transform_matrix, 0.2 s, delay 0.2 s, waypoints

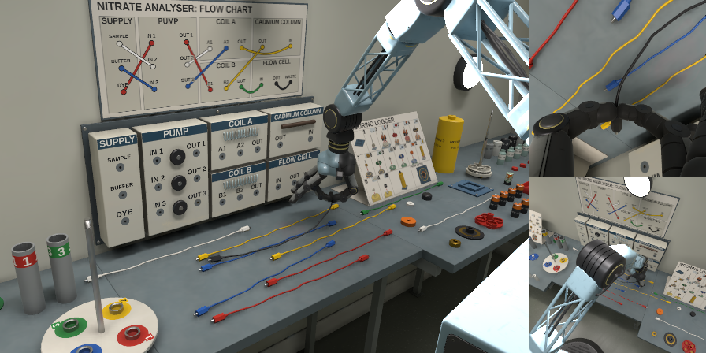R 759 -311 93, 11 -9 -99, 76 65 2, 0, tips 0 -13 159, 30 118 162, 0 8 161, -30 117 163. Base. Camera 13 701 652, 67 -65 -37, -69 -73 3
matrix: -0.646 0.755 0.107 0.759 0.750 0.655 -0.095 -0.311 -0.142 0.019 -0.990 0.093; gripper: 0.000; thumb: 0.000 -0.013 0.159; index: 0.030 0.118 0.162; middle: 0.000 0.008 0.161; ring: -0.030 0.117 0.163
base: 0.000 0.000 0.000

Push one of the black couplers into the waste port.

matrix: -0.957 0.242 0.160 0.817 0.240 0.970 -0.032 -0.366 -0.163 0.008 -0.987 0.090; thumb: 0.000 -0.009 0.156; middle: 0.000 0.001 0.157
